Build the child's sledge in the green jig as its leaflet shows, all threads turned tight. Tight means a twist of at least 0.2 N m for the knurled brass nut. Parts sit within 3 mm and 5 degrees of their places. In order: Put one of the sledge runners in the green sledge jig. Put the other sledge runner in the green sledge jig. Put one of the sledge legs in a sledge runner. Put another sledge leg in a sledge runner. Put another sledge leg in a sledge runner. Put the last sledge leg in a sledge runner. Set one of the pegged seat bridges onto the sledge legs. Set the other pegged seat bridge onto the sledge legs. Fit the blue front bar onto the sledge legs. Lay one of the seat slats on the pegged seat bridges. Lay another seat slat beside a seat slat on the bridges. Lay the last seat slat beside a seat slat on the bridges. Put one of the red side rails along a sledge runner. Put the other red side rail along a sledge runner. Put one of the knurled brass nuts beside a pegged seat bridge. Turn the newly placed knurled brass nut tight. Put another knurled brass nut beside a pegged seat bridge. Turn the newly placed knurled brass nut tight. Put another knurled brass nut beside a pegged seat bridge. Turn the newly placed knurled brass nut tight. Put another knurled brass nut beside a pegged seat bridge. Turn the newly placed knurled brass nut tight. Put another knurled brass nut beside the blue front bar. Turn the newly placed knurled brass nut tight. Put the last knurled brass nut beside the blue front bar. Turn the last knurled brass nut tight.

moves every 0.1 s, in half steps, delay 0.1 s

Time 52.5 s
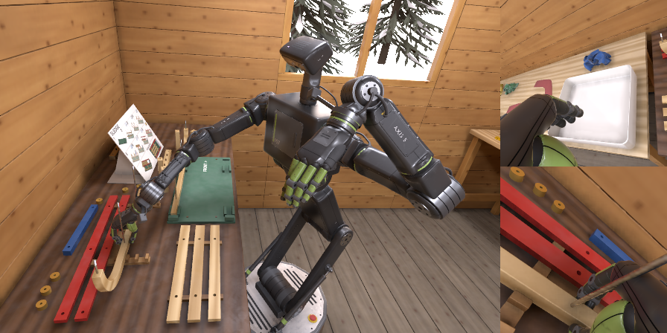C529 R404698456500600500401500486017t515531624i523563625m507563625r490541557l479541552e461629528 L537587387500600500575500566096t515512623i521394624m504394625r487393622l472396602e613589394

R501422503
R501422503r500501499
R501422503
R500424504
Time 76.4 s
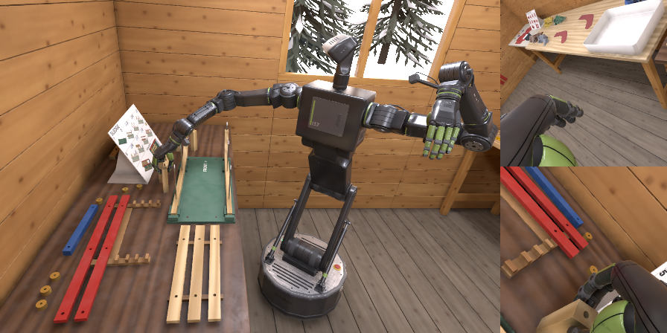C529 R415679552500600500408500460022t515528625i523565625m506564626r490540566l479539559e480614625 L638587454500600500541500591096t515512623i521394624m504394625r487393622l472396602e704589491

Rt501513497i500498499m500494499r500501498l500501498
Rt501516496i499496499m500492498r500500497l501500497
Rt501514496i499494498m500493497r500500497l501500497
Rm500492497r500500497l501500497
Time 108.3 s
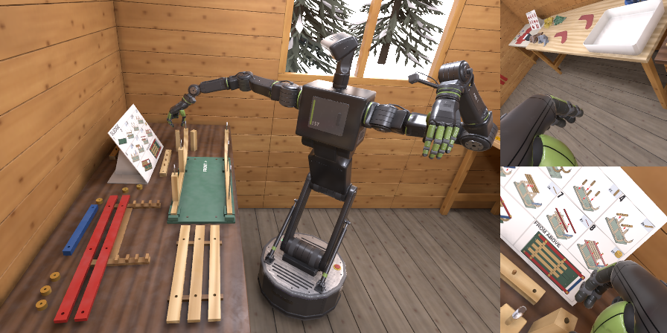C529 R407667662500600500403500475035t515522624i523572625m507572626r490540566l478539559e502599666 L638587455500600500541500591096t515512623i521394624m504394625r487393622l472396602e704589491

R498542498500502500500
R498538498
R500534500
R502528498
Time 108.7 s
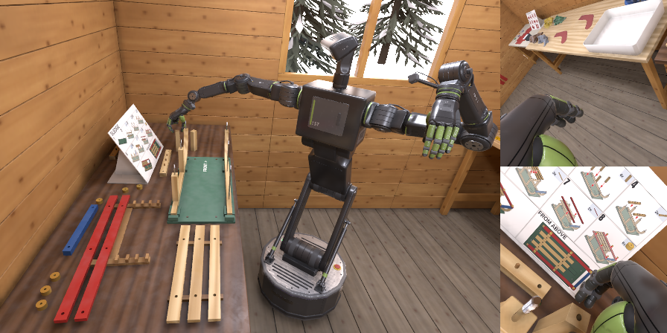C529 R406676661501600500403500476035t515522624i523572625m507572626r490540566l478539559e500602664 L638587455500600500541500591096t515512623i521394624m504394625r487393622l472396602e704589492

R502514498
hold
R502498500
Rt500505500i500496500m500494500
hold
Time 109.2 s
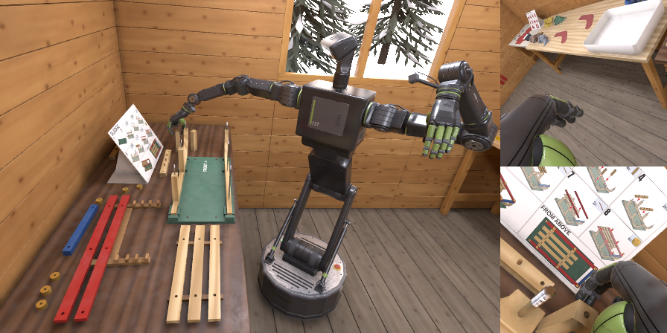C529 R406679661500600500403500476035t515522624i523572625m507572626r490540566l478539559e499603662 L638587455500600500541500591096t515512623i521394624m504394625r487393622l472396602e704589492

Rt500505500m500494500
Rt500504500i500496500m500494499
Rt500504500i500496500m500494499
Rt500504500i500496500m500495500
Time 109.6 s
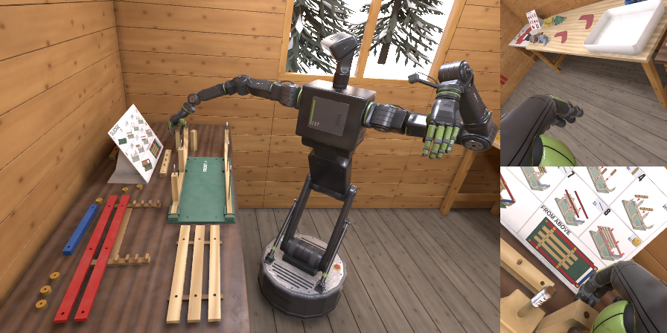C529 R406679661500600500403500476023t515527624i523566625m507565625r490540566l478539559e499603662 L638587455500600500541500591096t515512623i521394624m504394625r487393622l472396602e704589492

Rt500499500i500496500m499500500
Ri500496501
Rt501504499i500500499m499497499
Rt501511498i500499499m500494499r500501498l501501499
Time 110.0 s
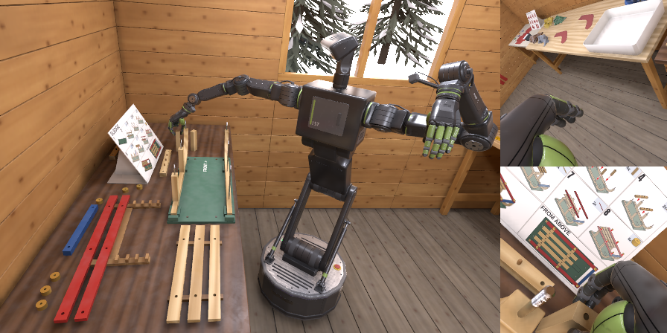C529 R406679661500600500403500476023t515526625i524563626m506564625r490540566l478539559e499603662 L638587455500600500541500591096t515512623i521394624m504394625r487393622l472396602e704589492

Rt502516496i499497498m500493498r500500497l501500497
Rt501515496i499495499m500493497
Ri499494499m500492497r500500497l501500497
Rt500513497r500500497
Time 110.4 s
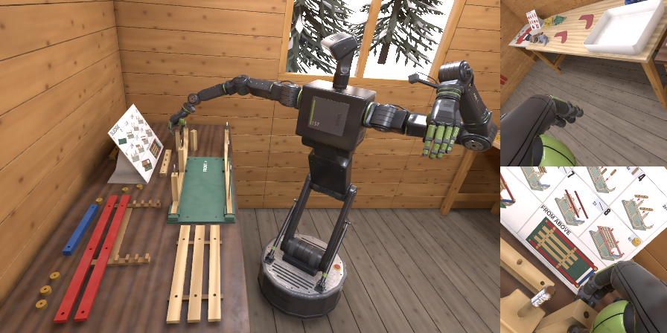C529 R406679661500600500403500476019t515529624i523564625m506563626r490540563l479539557e499603662 L638587455500600500541500591096t515512623i521394624m504394625r487393622l472396602e704589491

Rr500500497l501501498
Rr500500497l500500498
hold
R502494498r500501497l500500498
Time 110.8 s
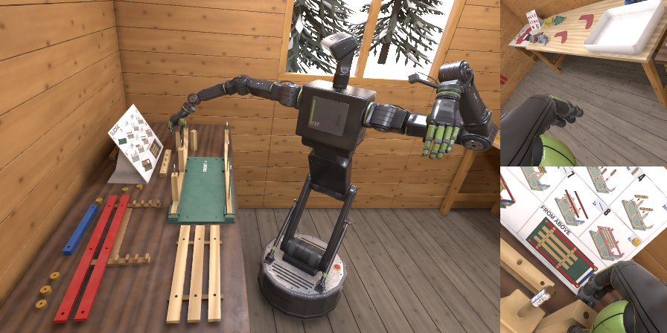C529 R406679661500600500403500476019t515529625i523564625m507563626r491540560l479540554e499603662 L638587455500600500541500591096t515512623i521394624m504394625r487393622l472396602e704589491

R502478498
R502458500
R502432500r499501499l500501499
R500410498
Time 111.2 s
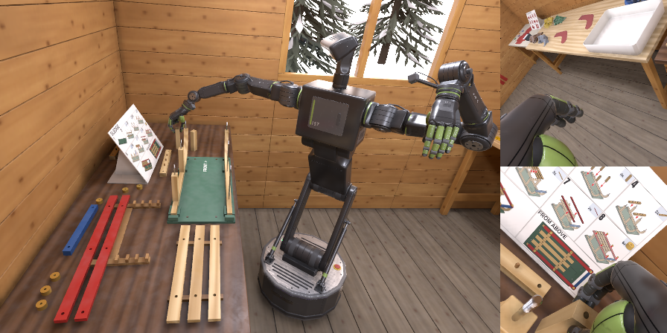C529 R406674661500600500403500476019t515529625i523564625m507563626r491541557l479540552e500602664 L638587455500600500541500591096t515512623i521394624m504394625r487393622l472396602e704589491

R500394498
R500388498r500501499l500501499
R502386498
R502384496e506484504
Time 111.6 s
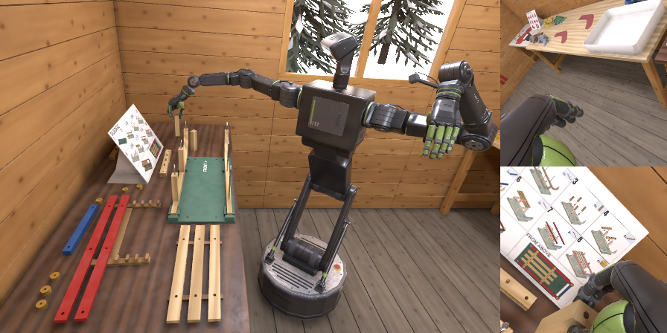C529 R406652661500600500403500476019t515529625i523564625m507563626r490542557l478541551e504596667 L638587455500600500541500591096t515512623i521394624m504394625r487393622l472396602e704589492

R504386490
R510388480
R522398464
R532406448500502500500
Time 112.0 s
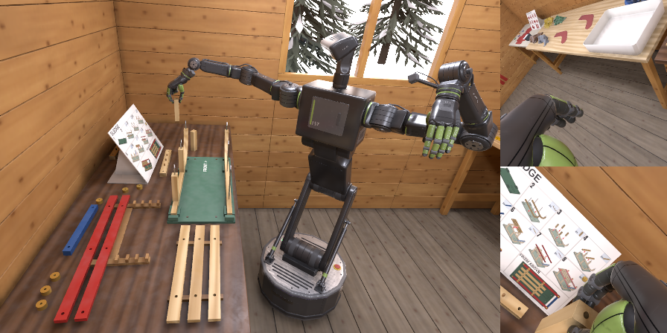C529 R408628659500600500403500476019t515529625i523564625m507563626r490542556l478541551e505591668 L638587455500600500541500591096t515512623i521394624m504394625r487393622l472396602e704589491

R543424432
R551442418500502500500
R557464410
R559482406498502500500
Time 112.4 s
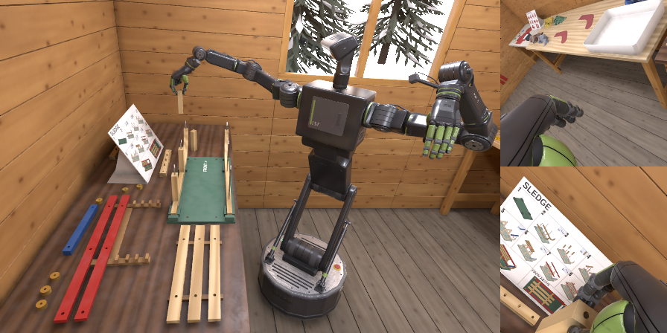C529 R417614644500600501403500478019t515529625i523564625m507563626r490542556l478541551e510586671 L638587455500600500541500591096t515512623i521394624m504394625r487393622l472396602e704589492

R561492404498502500500
R561496404498504498500
R561498402
R561500402500502498500
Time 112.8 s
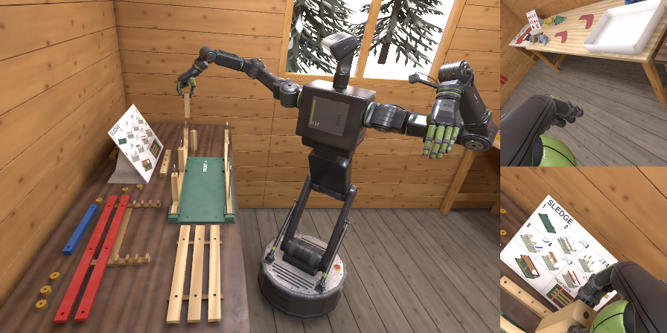C529 R430612624500600500402500480019t515529625i523564625m507563626r490542556l478541551e514584673 L638587455500600500541500591096t515512623i521394624m504394625r487393622l472396602e704589491

R561500404500502500500e482502488
R561498402
R561498402498502500500
R561498404500504498500
